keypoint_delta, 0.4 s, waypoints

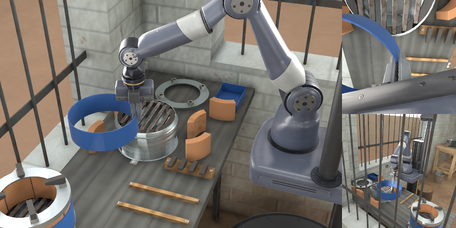R -121 869 1227, 1 100 0, 100 -1 0, 4. Base. Camera 1073, -1 57 82, 100 2 0

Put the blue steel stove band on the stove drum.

R561501533506501510490501487 B500500500
